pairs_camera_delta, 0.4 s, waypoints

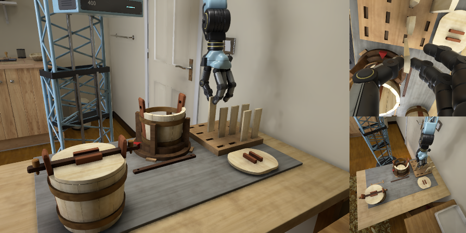R 153 -81 966, 1 95 30, 62 23 -75, 7, tips 0 -17 177, 30 37 178, 0 13 177, -30 36 178. Base. Camera 471, 3 -94 -34

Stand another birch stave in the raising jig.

position x=-25 y=-107 z=-33 rotation rx=+1.9 ry=-34.2 rz=-10.3 grip=-7 thumb thumb_x=+0 thumb_y=+8 thumb_z=-3 index index_x=+0 index_y=+0 index_z=+1 middle middle_x=+0 middle_y=-11 middle_z=-5 ring ring_x=+0 ring_y=+1 ring_z=+0 | base forward=+0 left=+0 turn_left=+0.0
